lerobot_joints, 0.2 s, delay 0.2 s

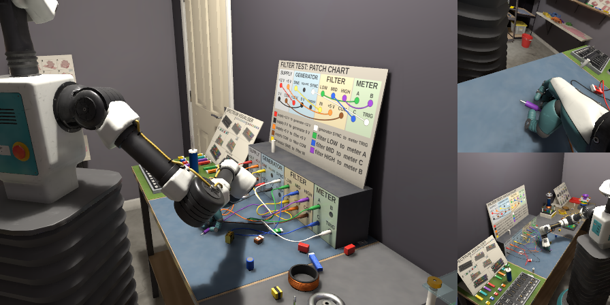R joints -8 48 99 87 -85 -61, 278 -342 5, -29 10 -95, 34 94 0, 11, tips 18 29 107, 18 66 108, 6 43 74, -10 40 66, -22 39 59. Torso joints 446. Base. Camera -703 -717 637, 91 27 -32, 27 -96 -3
{"j1.pos": -8.3, "j2.pos": 47.7, "j3.pos": 98.5, "j4.pos": 87.5, "j5.pos": -85.5, "j6.pos": -60.7, "grip.pos": 11, "thumb_x.pos": 17.7, "thumb_y.pos": 28.9, "thumb_z.pos": 106.6, "index_x.pos": 17.6, "index_y.pos": 65.7, "index_z.pos": 107.7, "middle_x.pos": 6.1, "middle_y.pos": 43.4, "middle_z.pos": 74.0, "ring_x.pos": -10.1, "ring_y.pos": 40.1, "ring_z.pos": 65.7, "little_x.pos": -21.5, "little_y.pos": 38.5, "little_z.pos": 59.0, "t1.pos": 445.7, "forward.pos": 0.0, "left.pos": 0.0, "turn_left.pos": 0.0}

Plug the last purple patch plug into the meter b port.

{"j1.pos": -7.8, "j2.pos": 45.7, "j3.pos": 96.8, "j4.pos": 85.6, "j5.pos": -86.0, "j6.pos": -62.2, "grip.pos": 11, "thumb_x.pos": 17.1, "thumb_y.pos": 28.4, "thumb_z.pos": 106.4, "index_x.pos": 17.6, "index_y.pos": 65.4, "index_z.pos": 107.6, "middle_x.pos": 5.8, "middle_y.pos": 43.6, "middle_z.pos": 73.8, "ring_x.pos": -10.2, "ring_y.pos": 40.2, "ring_z.pos": 65.3, "little_x.pos": -20.6, "little_y.pos": 38.6, "little_z.pos": 58.9, "t1.pos": 445.7, "forward.pos": 0.0, "left.pos": 0.0, "turn_left.pos": 0.0}
